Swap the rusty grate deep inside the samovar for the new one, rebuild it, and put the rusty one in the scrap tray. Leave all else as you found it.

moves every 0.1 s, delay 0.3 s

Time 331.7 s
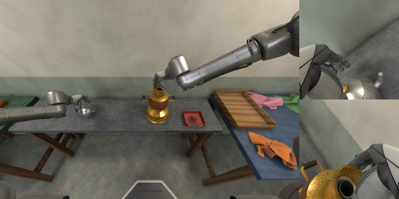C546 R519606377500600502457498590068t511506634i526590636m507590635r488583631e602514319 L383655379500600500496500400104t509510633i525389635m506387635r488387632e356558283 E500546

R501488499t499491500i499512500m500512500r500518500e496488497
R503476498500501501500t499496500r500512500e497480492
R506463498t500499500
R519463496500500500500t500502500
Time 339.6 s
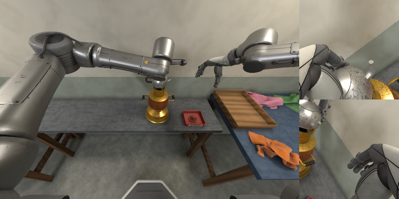C546 R578583367500600500454500589094t510496634i525607636m507606635r488606631e638505274 L520589376500600500497500400087t510500634i526397637m507397636r489398631e430534336 E500546

L499509498t499473500
L499506499t499472499i499506501
L499503499t499472499
Lt499473499
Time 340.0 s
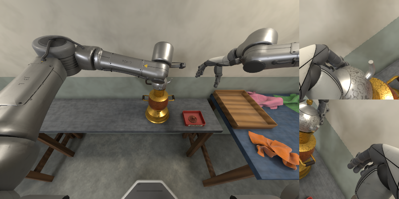C546 R578583367500600500454500589094t510496634i525607636m507606635r488606631e638505274 L520594376500600500497500400087t510500634i525397637m507397636r489398631e430537337 E500546

Lt499473499
Lt499473499
Lt499473500
L499498499500500500500t499473500
Lt499473500
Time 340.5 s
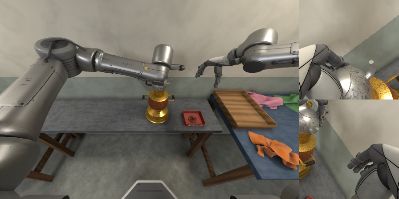C546 R578583367500600500454500589094t510496634i525607636m507606635r488606631e638505274 L520595377500600501497501400087t510500634i525397637m507397636r489398631e430538337 E500546

Lt499473499
Lt499472499m499511499
Lt499474500
L499500499t499488501i500503501m500505500
Lt500501500i500499500m501500500
L498500498499499500500i500499500m501499500r500499500
hold
Lt500501500i500501500m500499500r500498500
Lm500499500r500497500
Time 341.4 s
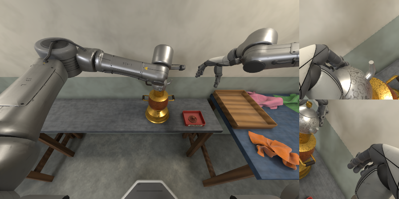C546 R578582367500600500454500589094t510496634i525607636m507606635r488606631e638505274 L520595377500600501497501400089t510501634i525396637m507396636r489398631e430538337 E500546

Lt499506500i499500500m500494500r500494500
L499499499t499508499i500495499m500493500r500491500
L499494499t499506499i500494498m499494500
L499486499500501500500i500494498
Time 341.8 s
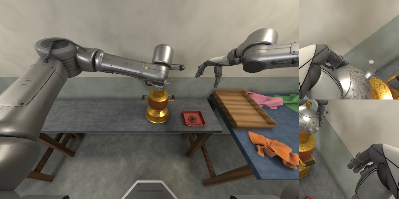C546 R578583367500600500454500589094t510496634i525607636m507606635r488606631e638505274 L520595377500600500498500400091t510503634i525397637m507394636r489395632e430538337 E500546

L499473499
L499459499i500494498
L495450497e498471495
L488449495e490468492
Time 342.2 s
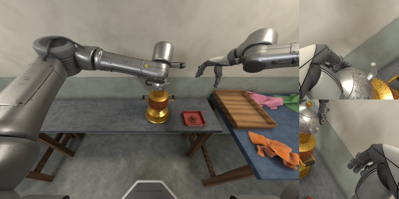C546 R578583367500600500454500589094t510496634i525607636m507606635r488606631e638505274 L520592377500600499497499400103t509510633i525393637m507388636r488387632e430537337 E500546

L473459492e477476490
L457475488e461488488
L446488485e451496485
L442494484e448498481
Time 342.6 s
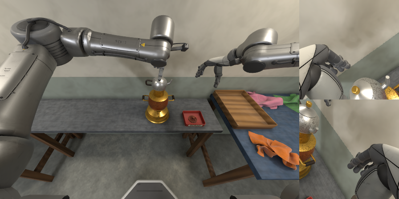C546 R578583367500600500454500589094t510496634i525607636m507606635r488606631e638505274 L515571375500600500497500400104t509510633i525391636m506387636r489387632e424524334 E500546

L443494483
L445494483
L446494484
L448495485
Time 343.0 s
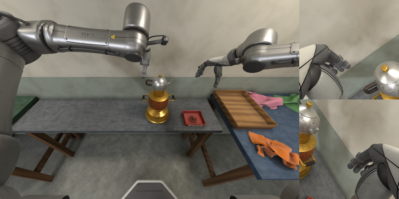C546 R579582367500600500454500589094t510496634i525607636m507606635r488606631e638505274 L493567370500600500497500400104t509510633i525391636m506387636r489387632e404522326 E500546

L456496487
L469497491
L483498494
L493499497
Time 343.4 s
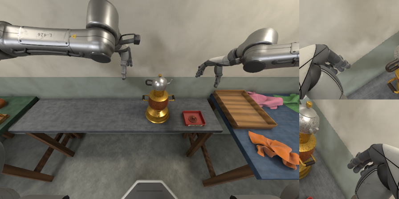C546 R579582367500600500454500589094t510496634i525607636m507606635r488606631e638505274 L473565365500600500497500400104t509510633i525391636m506387636r489387632e385522315 E500546

Le500497499
hold
hold
hold
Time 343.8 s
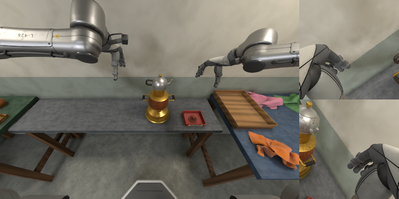C546 R579582367500600500454500589094t510496634i525607636m507606635r488606631e638505274 L468565363500600500497500400104t509510633i525391636m506387636r489387632e381521311 E500546

hold
hold
hold
hold
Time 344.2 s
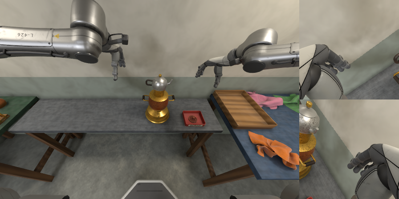C546 R579583367500600500454500589094t510496634i525607636m507606635r488606631e638505274 L468565363500600500497500400104t509510633i525391636m506387636r489387632e381521311 E500546

hold
hold
hold
hold
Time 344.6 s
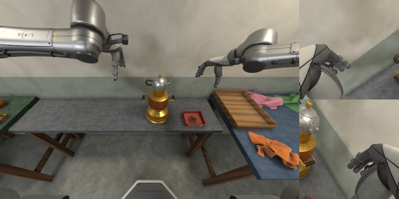C546 R579583367500600500454500589094t510496634i525607636m507606635r488606631e638505274 L468565363500600500497500400104t509510633i525391636m506387636r489387632e381521311 E500546

done
